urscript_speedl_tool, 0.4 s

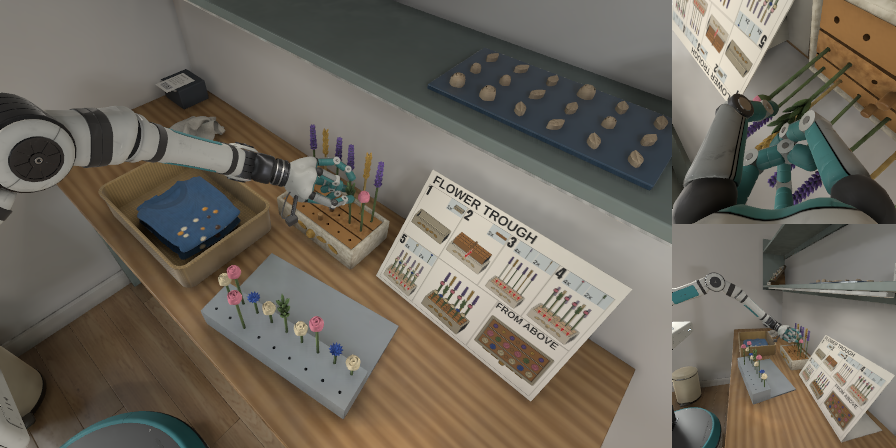R 39 660 672, 92 38 7, -7 0 100, 43, tips 0 -24 147, -11 3 116, 19 26 147, -19 26 147, 21 7 90. Base. Camera 847, 1 76 65, 100 -2 0

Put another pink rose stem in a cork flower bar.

speedl(in_tool([0.028, -0.019, -0.105, -0.04, -0.02, -0.02]), a=5)
rq_move(184)
set_thumb([0.000, 0.000, 0.000])
set_index([0.000, 0.000, 0.000])
set_middle([0.000, 0.000, 0.000])
set_ring([0.000, 0.000, 0.000])
set_little([0.000, 0.000, 0.000])
set_base([0.000, 0.000, 0.000])
